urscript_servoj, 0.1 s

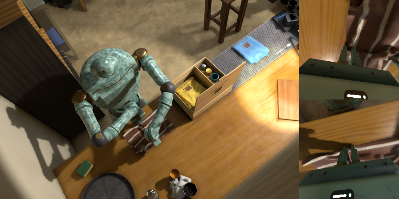R joints 109 13 -107 123 -124 89 -95, 355 -15 14, 5 0 -100, 0 100 0, 13. L joints 109 1 -111 71 -99 87 -50, 538 -23 14, -6 0 -100, -100 0 6, 13. Torso joints 218. Base. Camera 1050 -141 1650, -43 15 -89, 59 79 -15
servoj([1.8950, 0.2282, -1.8693, 2.1552, -2.1630, 1.5565, -1.6576]) # right
rq_move(226) # right
servoj([1.9038, 0.0199, -1.9401, 1.2380, -1.7348, 1.5234, -0.8723]) # left
rq_move(224) # left
set_torso([0.218])
set_base([0.000, 0.000, 0.0000])

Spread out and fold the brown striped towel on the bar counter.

servoj([1.8906, 0.2313, -1.8737, 2.1544, -2.1644, 1.5532, -1.6597]) # right
rq_move(233) # right
servoj([1.8994, 0.0185, -1.9429, 1.2399, -1.7329, 1.5264, -0.8715]) # left
rq_move(231) # left
set_base([0.000, 0.000, 0.0001])
